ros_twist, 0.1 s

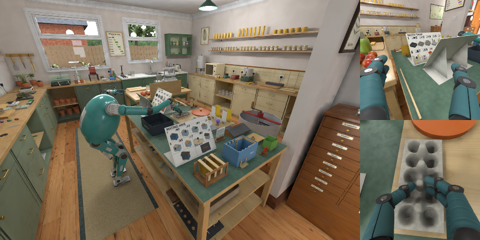R 833 -246 58, 62 6 -78, 10 -100 0, 19, tips 0 -18 145, 12 17 147, -12 19 146. L 340 466 240, 88 -47 -7, -47 -88 -6, 126, tips 0 75 145, 12 -74 147, -12 -74 147. Base. Camera -130 -1738 792, 49 76 -43, 84 -55 -1

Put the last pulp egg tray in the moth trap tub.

right_twist: {linear: {x: 0.000, y: 0.000, z: 0.000}, angular: {x: 0.00, y: 0.00, z: 0.00}}
right_gripper: {position: 0.010}
right_thumb: {thumb_x: 0.000, thumb_y: 0.017, thumb_z: 0.000}
right_index: {index_x: 0.000, index_y: -0.016, index_z: 0.000}
right_middle: {middle_x: 0.000, middle_y: -0.012, middle_z: 0.000}
left_twist: {linear: {x: 0.000, y: 0.000, z: 0.000}, angular: {x: 0.00, y: 0.00, z: 0.00}}
left_gripper: {position: 0.126}
left_thumb: {thumb_x: 0.000, thumb_y: 0.000, thumb_z: 0.000}
left_index: {index_x: 0.000, index_y: 0.000, index_z: 0.000}
left_middle: {middle_x: 0.000, middle_y: 0.000, middle_z: 0.000}
cmd_vel: {linear: {x: 0.000, y: 0.000}, angular: {z: 0.00}}
